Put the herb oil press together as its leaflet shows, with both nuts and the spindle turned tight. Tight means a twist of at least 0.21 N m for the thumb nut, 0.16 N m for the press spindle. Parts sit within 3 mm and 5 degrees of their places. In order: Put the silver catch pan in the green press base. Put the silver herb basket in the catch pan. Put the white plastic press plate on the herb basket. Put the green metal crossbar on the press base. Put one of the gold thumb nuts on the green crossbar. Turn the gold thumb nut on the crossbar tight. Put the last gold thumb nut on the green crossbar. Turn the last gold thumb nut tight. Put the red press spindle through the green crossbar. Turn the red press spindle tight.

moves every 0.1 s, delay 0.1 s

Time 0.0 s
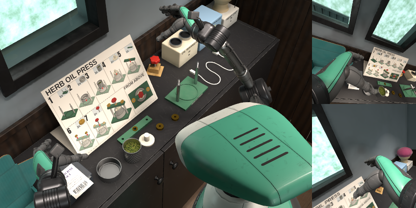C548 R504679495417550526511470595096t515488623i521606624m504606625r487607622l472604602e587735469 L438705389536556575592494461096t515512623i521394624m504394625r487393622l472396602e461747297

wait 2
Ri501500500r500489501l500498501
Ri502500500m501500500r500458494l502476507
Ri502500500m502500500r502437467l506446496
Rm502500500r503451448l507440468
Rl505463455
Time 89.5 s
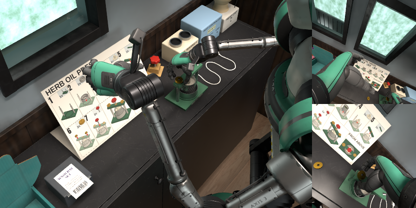C548 R522751506501600501407500535042t515518624i524574625m506575625r490540563l478540557e629696517 L474652416515555582599494486096t515512623i521394624m504394625r487393622l472396602e528690332

R499498501499449501500r500500502
R498498501499454501500r500500502
R498498502499459501500l501500501
R499499503500461501500
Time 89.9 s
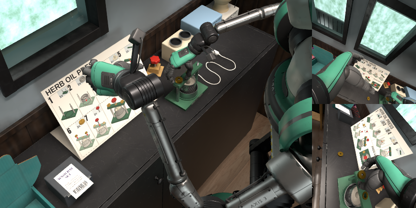C548 R523752506501600500405501467042t515518624i524575625m506575625r490540566l478540558e621673532 L474652416515555582599494486096t515512623i521394624m504394625r487393622l472396602e529690331

R499499502500458500500l500499501
R499499500499454500500t500501500i500499500m500499500l500499501
R499498498499449500500t500502500
R499499498499444501500t501507499i499497500m500496499r500500499l500500499
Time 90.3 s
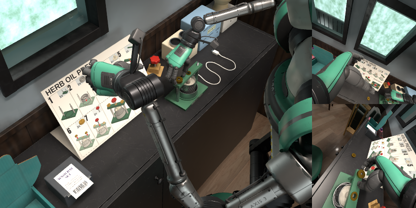C548 R522751507500600500441501419041t515519624i524574625m506575625r490540566l479539560e612683529 L474652416515555582599494486096t515512623i521394624m504394625r487393622l472396602e528690332

R499500498500441500500t500503500i500497500m500497500r499500500l501500500
R499500499500441500500t500504500i500496500m500495500r500500501
R499499499501450500500i500496500m500496500r500500501
R500499500501464500500t500503500i500496500m500495500
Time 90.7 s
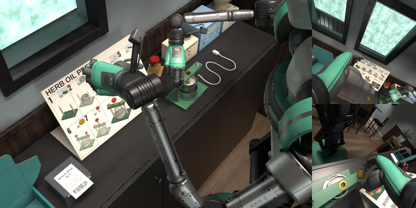C548 R522751506499600499517499402032t515523624i524570625m506570625r490540566l479539560e593690523 L474653416515556582599494486096t515512623i521394624m504394625r487393622l472396602e528690332

R501500501501486499500t500503500i500496500m500496500
R501500501501508499500t500503500i500501500
R501501501500531499500t500503500
R501501502500547500500t500503499i499497499m500498499r500500499l500500499
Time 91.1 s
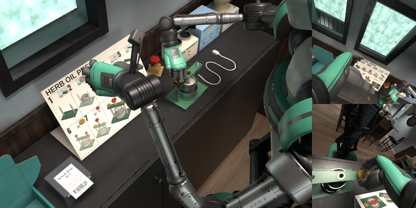C548 R522751506500600500528500404026t515527624i524569625m506566625r490540566l479539560e594691523 L474652416515555582599494486096t515512623i521394624m504394625r487393622l472396602e528690331

R501500502500557500500t501508498i499493499m500496498r500500497l500500498
R501499502500559500500t502513496i499491498m500493497l500500497e551475516
R501499502500557500500r500500497
R501499502500552500500t502512497m500493498r500500497l501501497
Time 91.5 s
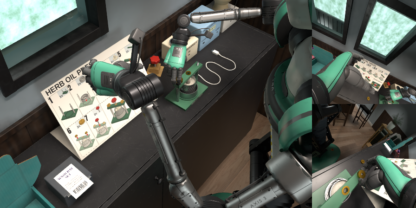C548 R522752506501600500453500412023t515529623i524568625m506565625r490540564l479539557e613682529 L474652416515555582599494486096t515512623i521394624m504394625r487393622l472396602e528690332

R500499502501548501500i499491498r500500497
R500499500500544501500r500500497l501501498e516473507
R500499498499540501500r500500497l500500498e520503495
R500500498500541501500e526534481
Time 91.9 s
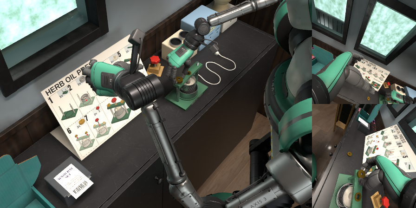C548 R522752506501600500409501459022t515528624i524567625m507564625r490540560l479540554e621674531 L474652416515555582599494486096t515512623i521394624m504394625r487393622l472396602e528690332

R501500499500546500500t502514496i499493498r500501497l500500498
R500500500501552500500
R500500499501556500500
R499500499501559500500r500501499l500501499
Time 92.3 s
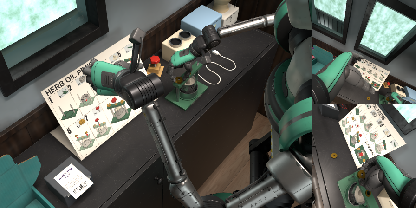C548 R523751506500600499403500524022t514528624i524566625m507563625r490541557l479540552e629697516 L474652416515555582599494486096t515512623i521394624m504394625r487393622l472396602e528690332

R498500499500560499500
R498500498500559499500
R498501498501559499500t504514497r499501499l500501499
R497500498501557499500t503511497i499496499m499497499
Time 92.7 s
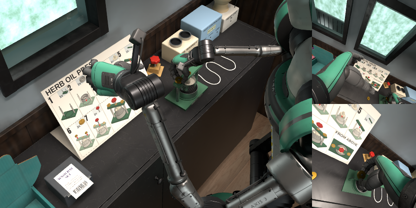C548 R523751506499600499452500588022t513527624i524565625m507563624r490541556l478541551e617716495 L475652416515555582599494486096t515512623i521394624m504394625r487393622l472396602e528690332

R497500498501546499500t501504499i500499500m500499500r500501500l500500501
R497500498500531499500t501500500i500501500m500501500r501499501l500499501
R498500498500516499500t501499500i500502500m501501500
Rt501498500i500503500m500501500
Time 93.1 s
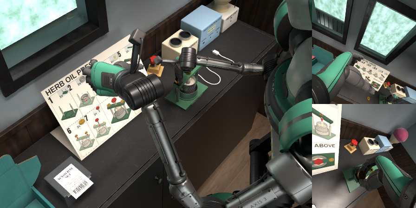C548 R522751506499600500508500600025t512526624i524566625m506565625r491541557l478541552e604721484 L474652416515555582599494486096t515512623i521394624m504394625r487393622l472396602e528690332

Rt501498500i500503500m500502500
R499500499t501495500i500506500m500507500r500500501l501500501
Rt501495500i500506500m500510499r499499504
Rt501496500m500508500l501499505
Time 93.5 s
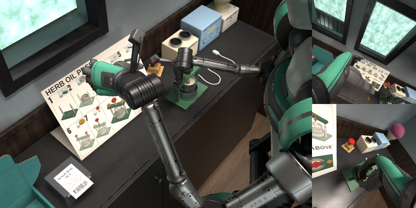C548 R522751506500600500510500599034t513522624i524571625m507570625r491541558l478541552e603721483 L474652416515555582599494486096t515512623i521394624m504394625r487393622l472396602e528690332

Rm500503501r500500506
R500500500500495500500t501499501m500500501l500499503e504498507
R500500500500486500500r500501503l500500502
R501500501500471500500i499501501r500500502l500500502
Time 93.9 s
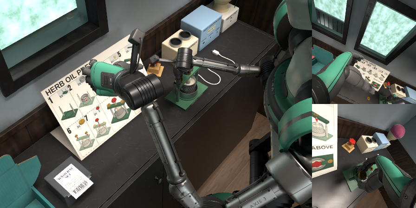C548 R522751506500600500505500600041t514519624i524574625m507575625r491540564l479539557e605721486 L474652416515555582599494486096t515512623i521394624m504394625r487393622l472396602e528690332

R501500501500456500500
R502499501500446501500l500500502e547475543
R501499501499442501500
R501499501499441501500
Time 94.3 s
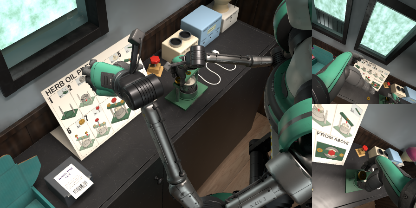C548 R522752506500600500445500584042t515519625i523575626m507575625r491540565l479539559e622712501 L474652416515555582599494486096t515512623i521394624m504394625r487393622l472396602e528690332

R500499501499440501500e528446553
R500498501500442501500
R499498502499445501500
R499498501499449501500
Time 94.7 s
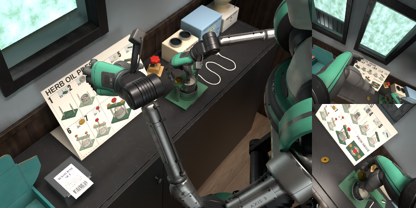C548 R523752506501600501401501516042t515519625i523575626m507575625r491540565l479540560e628689522 L474652416515555582599494486096t515512623i521394624m504394625r487393622l472396602e528690332

R498497502499455501500
R498498502500461501500
R498498504500462501500
R499499502499459500500
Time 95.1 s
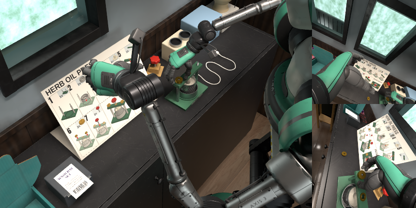C548 R522752506501600501410501456042t515519625i523575626m507575625r491540565l479540560e619673532 L474653416515555582599494486096t515512623i521394624m504394625r487393622l472396602e528690332

R500499500499455500500t500502500i500498500m500499500
R500499498499449501500t500504499i500497499m500498499
R499499498499444501500t501509498i500495499m500496499r499500499l500500499
R498499498500442500500t500505500i500495500m500495500r500500501l500499500
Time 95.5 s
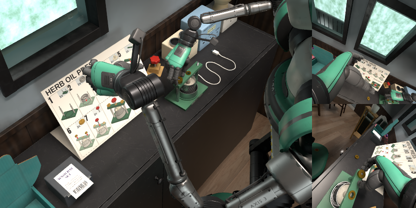C548 R523752506499600500456500410037t515522624i523573625m507574625r490540565l479540560e608686528 L474652416515556582599494486096t515512623i521394624m504394625r487393622l472396602e528690332

R498499499500441500500r500500501
R499499500501449500500t500501501i500496501m500496501
R500499500501462499500t500503500i500495500m500495500
R501500501501484499500i500498499m500499499
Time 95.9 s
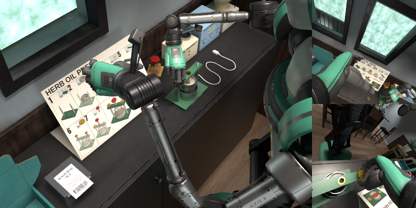C548 R522751506499600499530500404028t515526624i523569626m506568626r490540566l478539560e591691523 L474653416515556582599493486096t515512623i521394624m504394625r487393622l472396602e528690332

R501500501501506499500t501507498i500496498m500498498r500500498l501501498
R501501502501528500500t501509497i499495498m500498498r500500497
R501501502500546500500l501501497
R502500502500556500500t502508498i499494499m500498500r500500497
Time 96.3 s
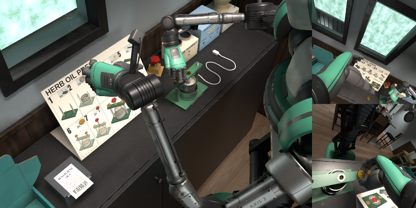C548 R522752506500600500514500401023t514529623i524568625m506566624r490540564l479540558e598690525 L474653416515555582599493486096t515512623i521394624m504394625r487393622l472396602e528690332

R502499501500560500500t502509498i499493499m500497500r500500497l500500498e552475516
R501500501500558500500t503511497i499492498m499496499r500500497l500500498
R501500501500553500500r500500497l500500498
R500500501500548501500t503512497i499490497m500494498r500500497l500501498
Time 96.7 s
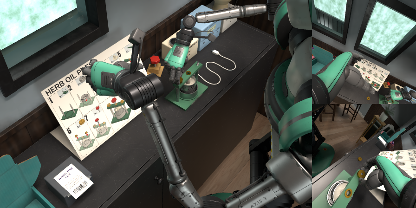C548 R522752506501600500439501421022t514530623i524568625m506565624r490540561l479540555e616679530 L474652416515555582599494486096t515512623i521394624m504394625r487393622l472396602e528690332

R500500500500544501500m500495499l500501498e516471508
R500500498500541501500r500501498l500501498e519499497
R500500497500540500500e525531483
R500501498499545500500
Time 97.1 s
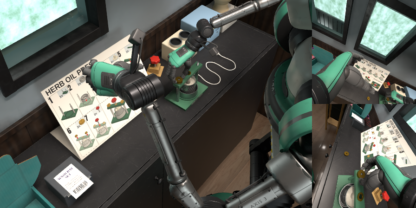C548 R522752506501600500405501470021t514529624i524566625m506563624r491541558l479541552e624677530 L474652416515555582599494486096t515512623i521394624m504394625r487393622l472396602e528690332

R500501499500550500500t505514497i499493499m500498499r499501499l500501499
R500501499501554500500
R499501498501557500500
R498501498500559500500t504514496i498492498r500501499
